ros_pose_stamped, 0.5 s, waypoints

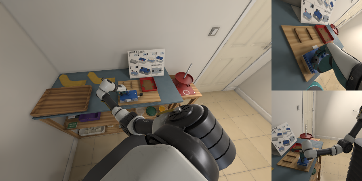R 519 -285 894, 0 0 -100, 0 -100 0, 24, tips 15 27 124, 24 66 125, 6 66 125, -10 43 56, -22 41 51. Base. Head -41 50. Camera 51 -53 1539, 49 -42 -76, -65 -76 0
pose: {position: {x: 0.5189, y: -0.2855, z: 0.8937}, orientation: {x: 1.000, y: 0.000, z: 0.000, w: 0.000}}
gripper: {position: 0.0241}
thumb: {thumb_x: 0.0145, thumb_y: 0.0269, thumb_z: 0.1242}
index: {index_x: 0.0236, index_y: 0.0662, index_z: 0.1252}
middle: {middle_x: 0.0062, middle_y: 0.0657, middle_z: 0.1251}
ring: {ring_x: -0.0102, ring_y: 0.0426, ring_z: 0.0562}
little: {little_x: -0.0219, little_y: 0.0414, little_z: 0.0513}
base: {forward: 0.0000, left: 0.0000, turn_left: 0.000}
head: {pan: -0.711, tilt: 0.868}

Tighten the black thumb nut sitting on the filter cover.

pose: {position: {x: 0.5202, y: -0.2856, z: 0.8935}, orientation: {x: 0.950, y: 0.314, z: -0.001, w: -0.002}}
gripper: {position: 0.0377}
thumb: {thumb_x: 0.0145, thumb_y: 0.0211, thumb_z: 0.1244}
index: {index_x: 0.0236, index_y: 0.0729, index_z: 0.1253}
middle: {middle_x: 0.0061, middle_y: 0.0737, middle_z: 0.1255}
ring: {ring_x: -0.0102, ring_y: 0.0406, ring_z: 0.0587}
little: {little_x: -0.0214, little_y: 0.0394, little_z: 0.0533}
base: {forward: -0.0001, left: 0.0000, turn_left: 0.000}
